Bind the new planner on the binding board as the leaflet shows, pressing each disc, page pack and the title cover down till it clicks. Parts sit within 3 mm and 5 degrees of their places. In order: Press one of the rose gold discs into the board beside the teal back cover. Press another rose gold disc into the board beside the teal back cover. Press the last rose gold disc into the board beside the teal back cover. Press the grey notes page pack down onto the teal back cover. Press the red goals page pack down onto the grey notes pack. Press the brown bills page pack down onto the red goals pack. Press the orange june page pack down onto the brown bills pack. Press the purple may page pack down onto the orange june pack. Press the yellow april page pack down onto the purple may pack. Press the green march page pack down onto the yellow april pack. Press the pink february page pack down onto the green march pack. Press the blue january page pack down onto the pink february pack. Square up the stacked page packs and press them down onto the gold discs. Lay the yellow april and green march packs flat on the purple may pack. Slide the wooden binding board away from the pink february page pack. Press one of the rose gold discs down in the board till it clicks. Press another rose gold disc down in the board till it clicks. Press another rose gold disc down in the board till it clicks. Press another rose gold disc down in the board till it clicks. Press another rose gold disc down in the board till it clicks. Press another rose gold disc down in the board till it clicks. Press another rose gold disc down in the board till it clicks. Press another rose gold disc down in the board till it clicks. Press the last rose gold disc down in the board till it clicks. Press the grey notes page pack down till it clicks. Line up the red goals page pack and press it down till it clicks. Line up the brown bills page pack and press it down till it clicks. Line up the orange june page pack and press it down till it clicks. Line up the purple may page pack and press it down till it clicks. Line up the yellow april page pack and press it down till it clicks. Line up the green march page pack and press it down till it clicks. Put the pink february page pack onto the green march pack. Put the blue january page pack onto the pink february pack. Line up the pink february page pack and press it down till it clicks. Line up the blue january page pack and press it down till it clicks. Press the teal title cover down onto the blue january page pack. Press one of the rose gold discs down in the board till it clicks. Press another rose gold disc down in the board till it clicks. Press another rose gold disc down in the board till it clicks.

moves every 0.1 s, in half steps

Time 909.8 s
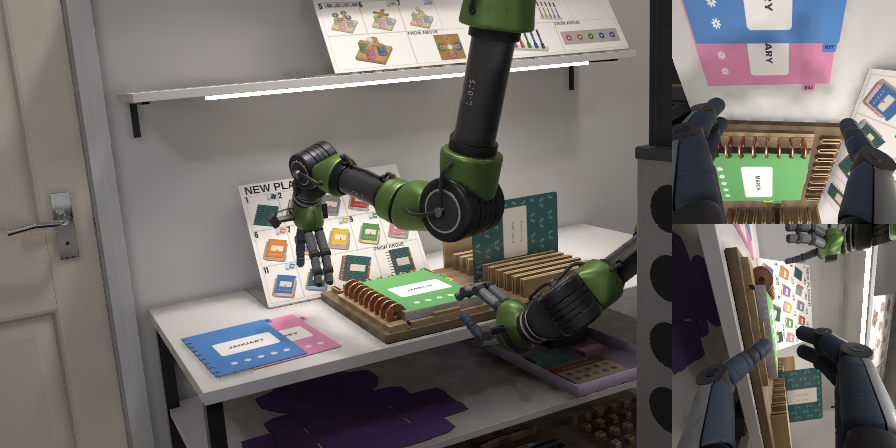C512 R550609571442493581504400494026t500478645i512521647m488521646e652556559 L478596611499600503464496593126t500573645i512429647m488429647e544553530

B484565499
B485562499
B487558499
B488553499
B490545499
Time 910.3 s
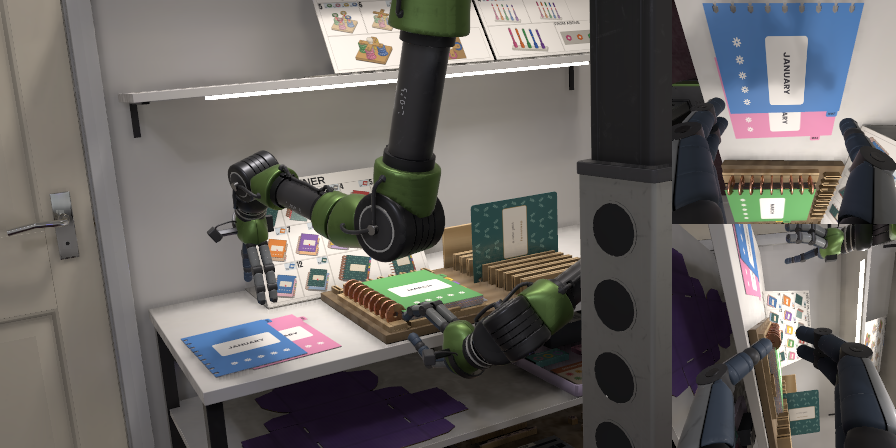C512 R525609551442493581504400494026t500478645i512521647m488521646e627556539 L453596591499600504464496593126t500573645i512429647m488429647e519553510

B492535500
B494524500
B497513500
hold
hold
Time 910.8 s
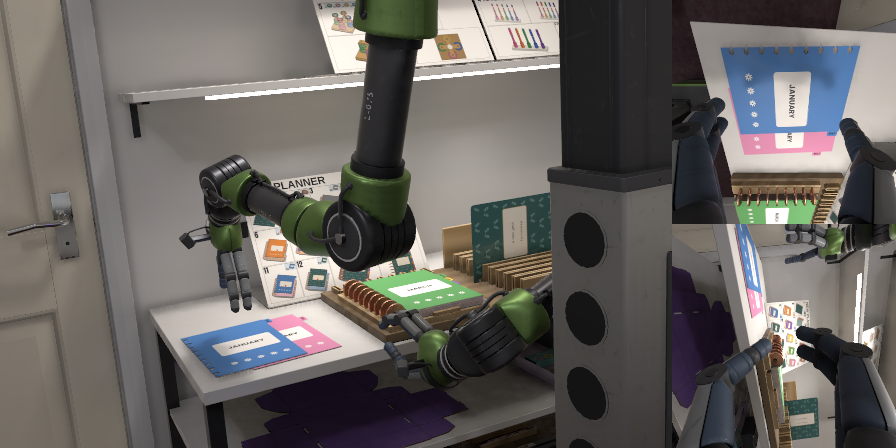C512 R516609544442493581504400494026t500478645i512521647m488521646e618556532 L445596584499600504464496593126t500573645i512429647m488429647e510553503

hold
hold
hold
hold
hold
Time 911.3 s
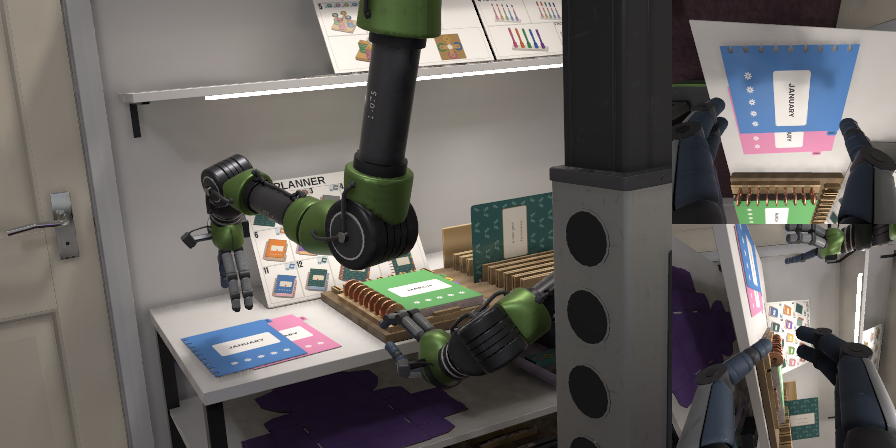C512 R517609544442493581504400494026t500478645i512521647m488521646e618556532 L445596584499600503464496593126t500573645i512429647m488429647e510553503

hold
hold
R500510504t500504500i500496500m500496500 L517512516498508499500
R496522509t500504499i500497499m500498499 L531528532498518499500
R491540516t500514495i500489497m500490497 L551548557496532500500
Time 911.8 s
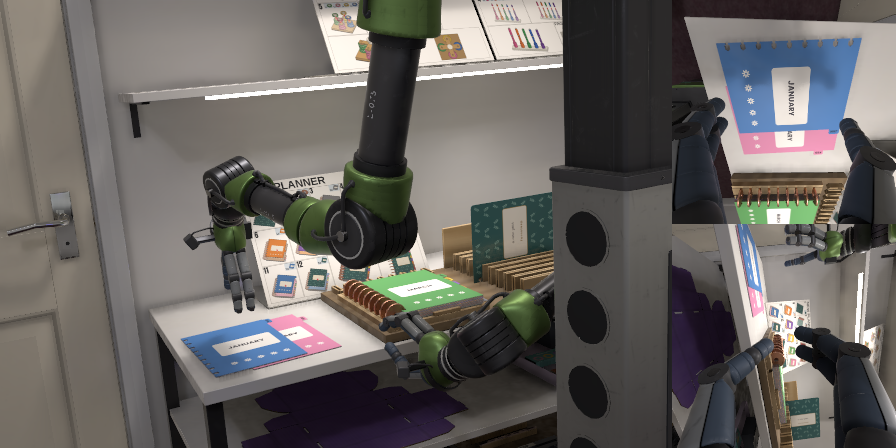C512 R516611545442493581504400494021t500481645i512519646m488519646e617555531 L447598586499600503468497595126t500573645i512429647m488429647e510553504

R486552520t500503499i500498499m500498499 L564560571496540500500
R485562524t500510496i500492497m500492498 L572568582494544499500
R484562526t500494503i500503502m500502502 L573570580494544499500
R488554521 L558566564496534500500
R491542516m500504502 L540560543498524499500
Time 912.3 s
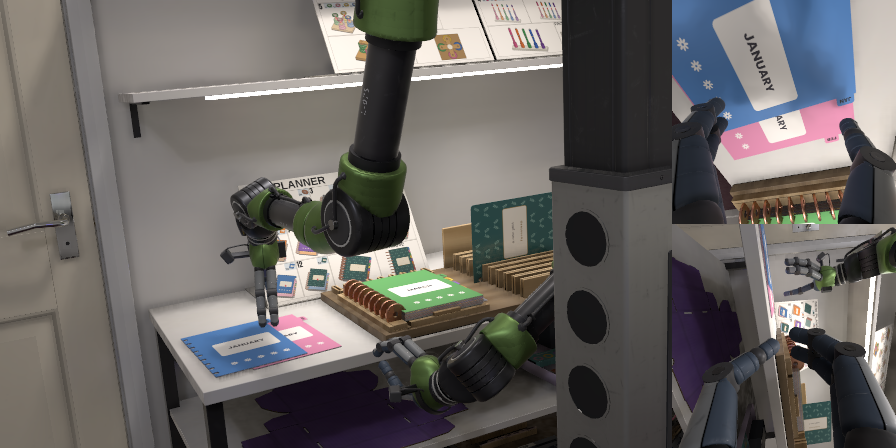C512 R513623550442492581504400494014t500484645i512515646m488515646e607554528 L460612602499600498497502600126t500573645i512429647m488429647e508551513

R496524509498498499500 L522550519
R498510504 L510538507
L504530500
L503522499
L501516498
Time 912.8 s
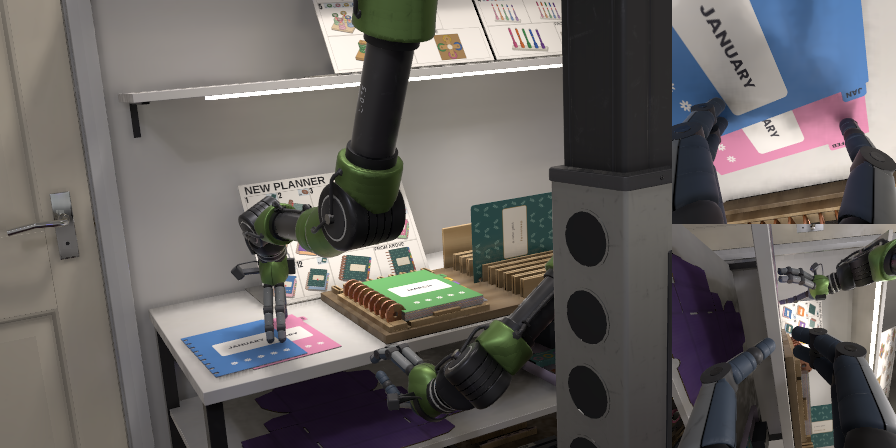C512 R512626551442493581504400495018t500482646i512517647m488517646e604553527 L463621604500600498502502600126t500573645i512429647m488429647e507550516

L503510499
L509506495
L518506489500502500500
L532506479m500501500
L542506471500504500500
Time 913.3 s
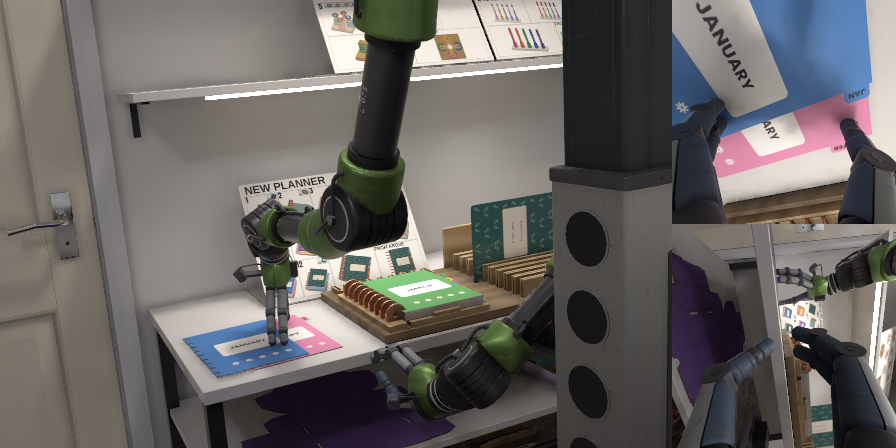C512 R512626551442493581504400495018t500482646i512517647m488517646e604553527 L465622604500600498503502600126t500573645i512429646m488428647e509550515

L549504465500504500500t500499501
L552504464500504500500
L552506464500504500500
L551506466498504499500
L551506466498504499500t500498501
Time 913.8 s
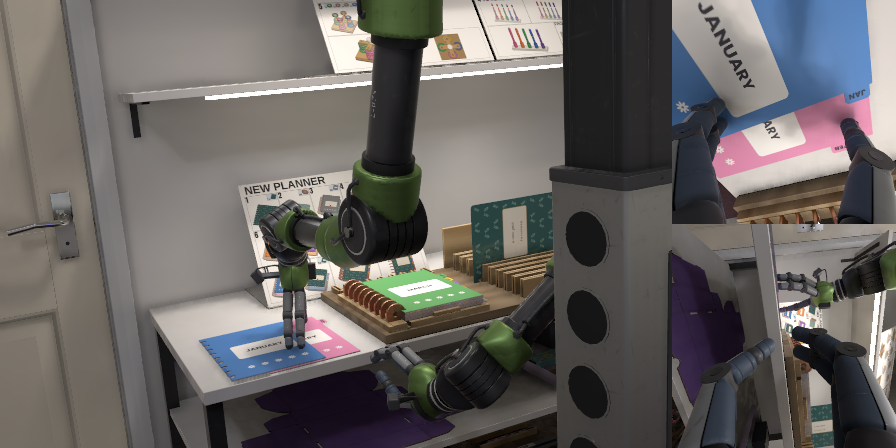C512 R512626551442493581504400495018t500482646i512517647m488517646e604553527 L474622597499600498506502600126t500574645i512429646m488429646e515553506

L551506466499504497500i500499501
L545504470t500497501
L536506475
L521506483500502500500t500497501m500501501
L512506488i500501500
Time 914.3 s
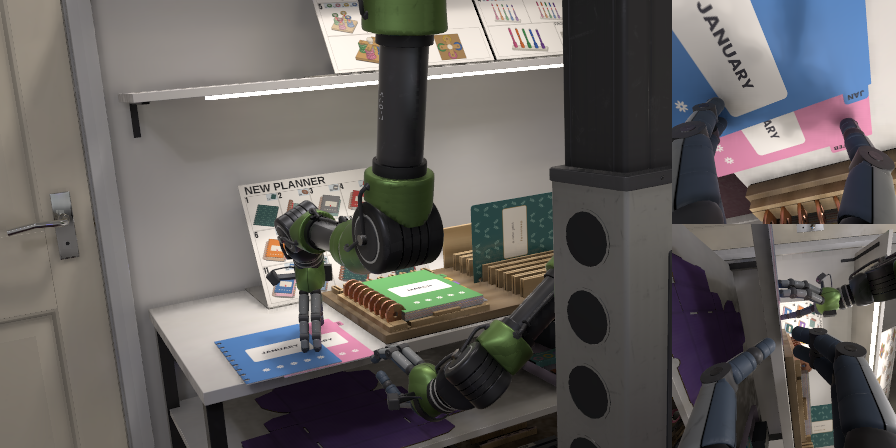C512 R512626551442493581504400495018t500482646i512517647m488517646e604553527 L482622592499600498508502600126t500573645i512428647m488428646e519555500

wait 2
Lt500497501i500501500
hold
Li500501500
hold
Li500501500
Lm500502501
R498500499 Li500501500
Lt500497501m500502500
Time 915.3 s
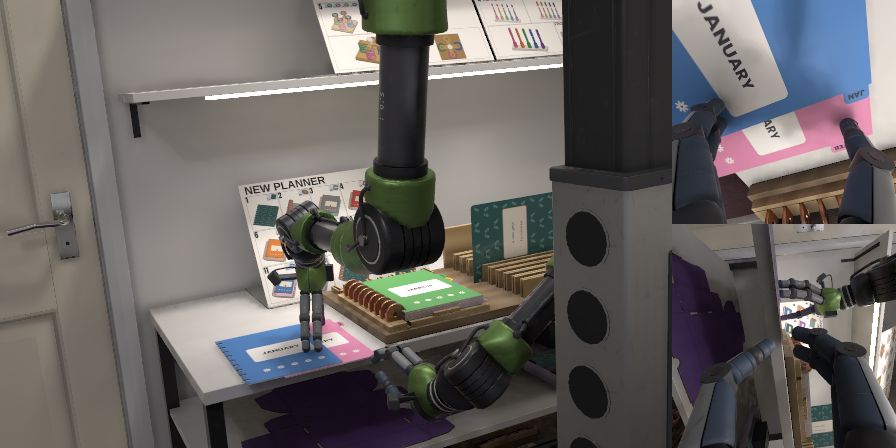C512 R512626551442493581504400495018t500482646i512517647m488517646e604553527 L482622592499600498509502600126t500573645i512428646m488428647e519555499

hold
Li500501500
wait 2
R482500520502502501500 Lt500496501m500502501
R464502541
R456502552
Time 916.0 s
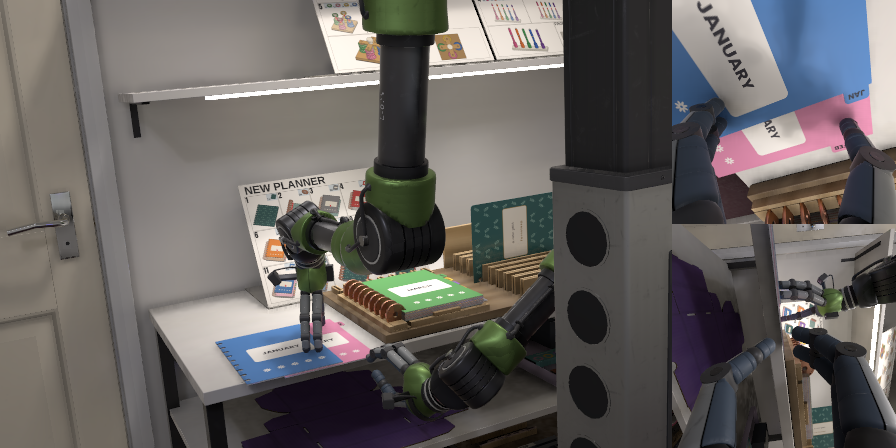C512 R509626554442493581504400494018t500482646i512517647m488517646e600552527 L482622592499600498509502600126t500572645i512428646m488428646e519555499

R462500549
R474498537 Lm500503501
R484496526 Lt500497501i500502501
R491498514
R494498508
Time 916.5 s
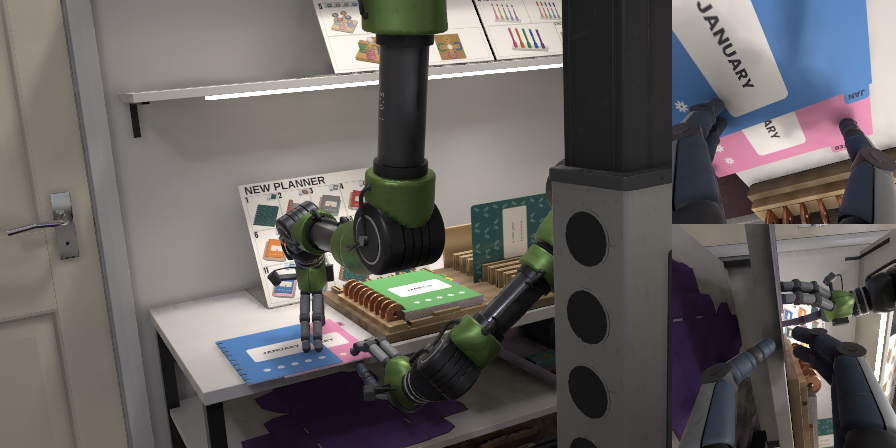C512 R503626562442492581504400494018t500482646i512517647m488517646e595551528 L482622592499600498509502600126t500572645i512428646m488428646e519555499

hold
Li500502501
hold
hold
Rt500505500i500495500m500495500
Lt500498502m500503502
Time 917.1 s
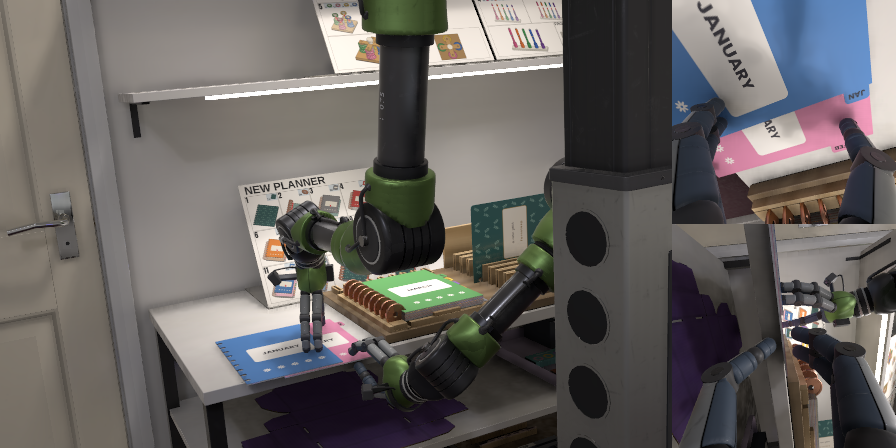C512 R502626562442493581504400494014t500484646i512515647m488515647e594550528 L482622592499600498509502600126t500572645i512429646m488429646e519555499

Rt500506500i500494500m500495500 Li500502501
Rt500506500i500494500m500495500
Rt500506500i500494500m500495500
Rt500506500i500494500m500495500
Rt500501500i500495500m500495500 Li500501501
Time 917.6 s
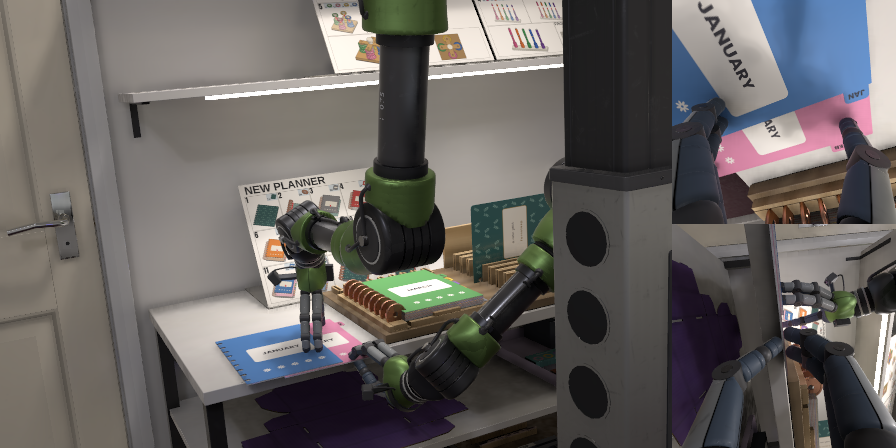C512 R503626562442493581504400494000t500491646i512508647m488508647e594550528 L482622592499600498509502600126t500573646i512429647m488429647e519555499

Rt500506497i500495498m500497498 Lt500497500
Rt500517490i500487493m500489494 Lm500503500
Rt500527483i500479488m500481489
R502498501t500529480i500477486m500479488
Rt500528482
R503498499 Li500502500m500502501
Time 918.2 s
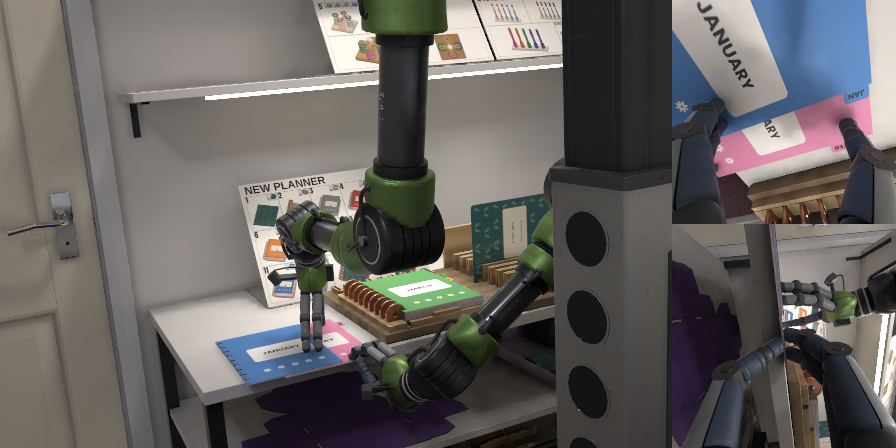C512 R502626563442493581504400494000t500493644i512506646m488506645e594550528 L482622592499600498509502600126t500572645i512428647m488429646e519555499

Rm500480489 Lt500498501
L503502497
L503496497
L498486495500498500500
L492474490500494500500
L469470481500486500500t500499500i500499500m500499500
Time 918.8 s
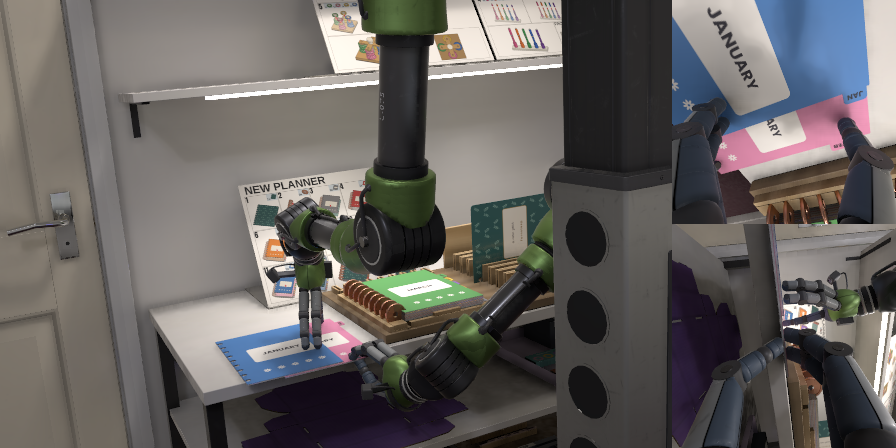C512 R502626563442493581504400494000t500493644i512506646m488506645e594550528 L481620591500600498507502600124t500571646i512430647m488431647e519555498

L442476469500474500500t500501500i500499500
L418486458500464500500t500502499
L404492449502458501500
L401496448502456501500
L401496448502454501500
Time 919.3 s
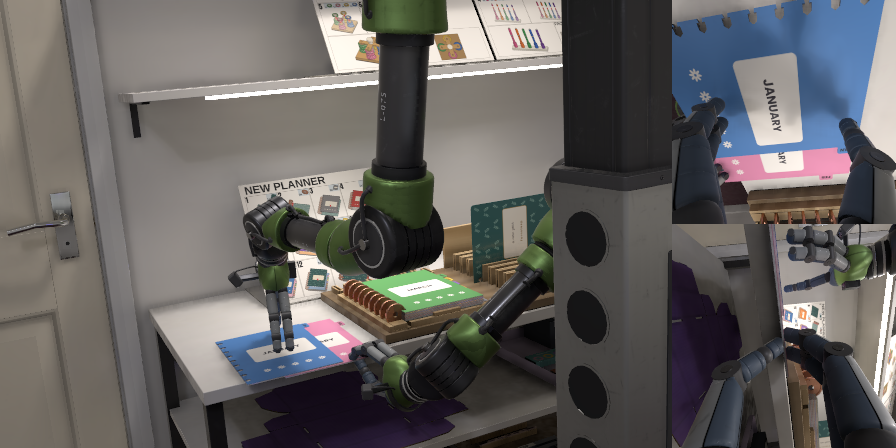C512 R502626563442493581504400494000t500493644i512506646m488506645e594550528 L463617582501600499480501598126t500572645i512429647m488429647e518555497

L409500454502458501500
L424506460501464503500
L447514471499476502500
L473518483
L492518494
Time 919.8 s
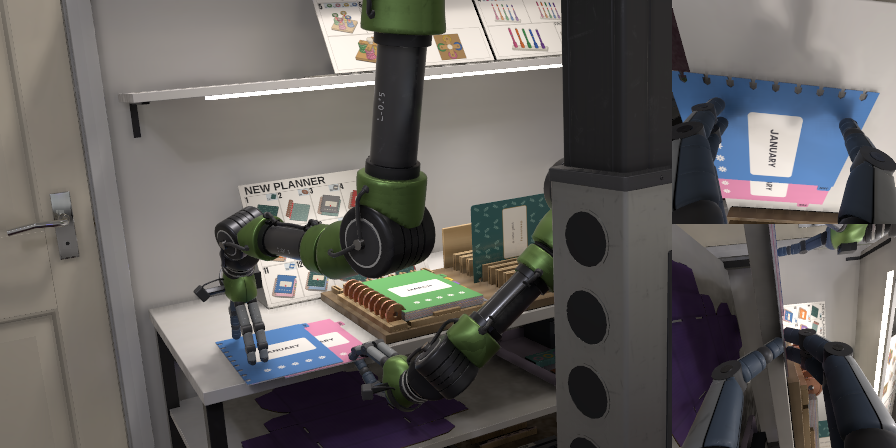C512 R502626563442493581504400494000t500493644i512506646m488506645e594550528 L450620576501600499460501592126t500572645i512429647m488429647e516555497

L501516498
L503514499
L503508499
L497506497
L490502493
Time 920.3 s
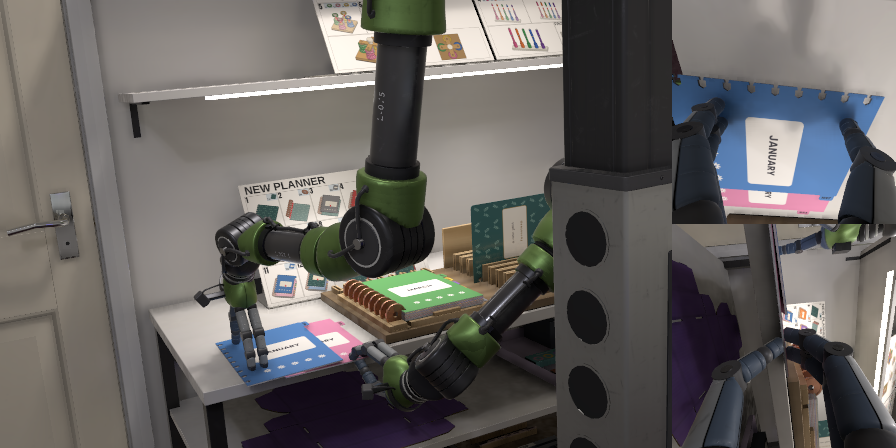C512 R503626563442492581504400494000t500493644i512506646m488506645e594550528 L449622575500600499460501592126t500572645i512429647m488429647e515555498

L478502485
Rt500527483i500476486 L465502480
L455502473
L450502470t500500501
L448502469
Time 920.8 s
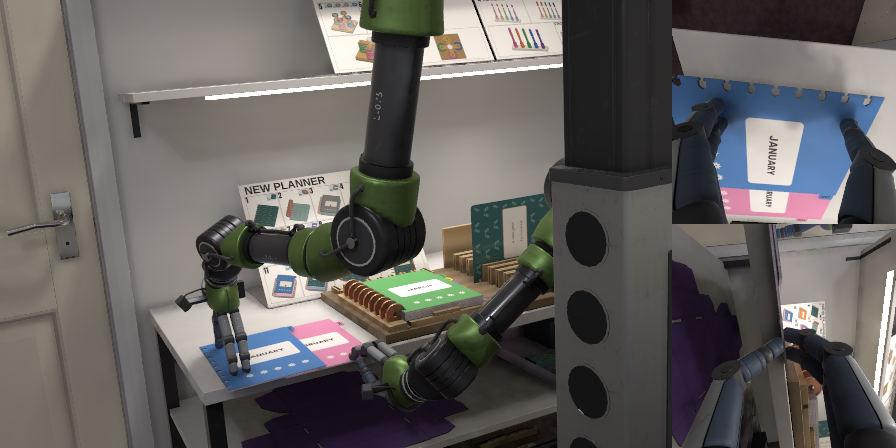C512 R502626563442493581504400494000t500493644i512506646m488506645e594550528 L441622571501600499460501592126t500573645i512429647m488429647e512554499

L448502469m500500499
L453502472
L463502476t500499500
L477502483i500500499
L487502490
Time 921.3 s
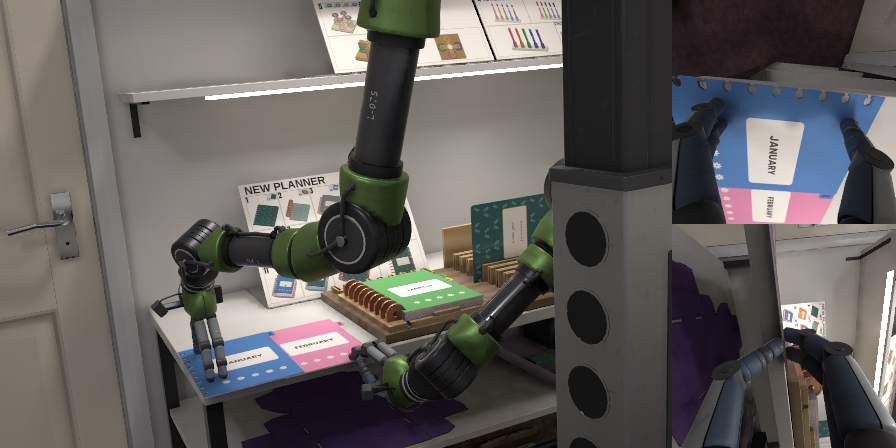C512 R502626563442493581504400494000t500493644i512506646m488506645e594550528 L432622567500600500460500592126t500573645i512429646m488429646e508553500

L498502495
Lt500498500m500500501
hold
Li500500501
R502496501501500498500
R504490502503500493500
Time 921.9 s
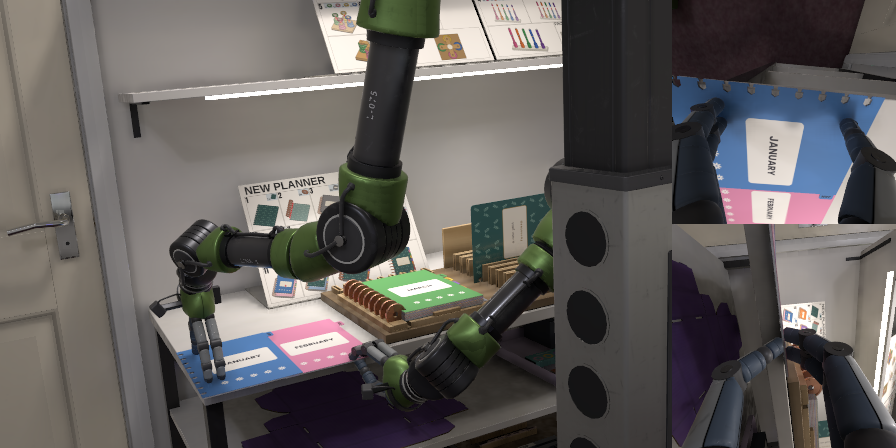C512 R502626563442493581504400494000t500493644i512506646m488506645e594551528 L432622566500600499460501592126t500573645i512428647m488428647e508553500

R507480503508500488500 Lt500499501
R511470505515498483500
R516460508522498477500
R521452507528496473500 Lt500498501m500501500
R528448511532496473500 Li500501500
